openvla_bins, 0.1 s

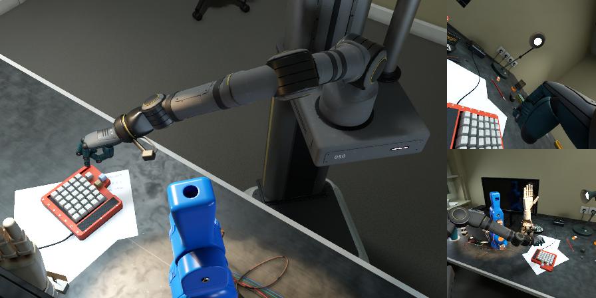R -315 33 1089, -45 65 62, -87 -15 -47, 0, tips 18 37 68, 14 41 105, 5 37 63. Camera 1753, 0 -64 -77

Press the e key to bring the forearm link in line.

128 128 128 128 128 128 0 128 128 128 128 128 128 128 128 128
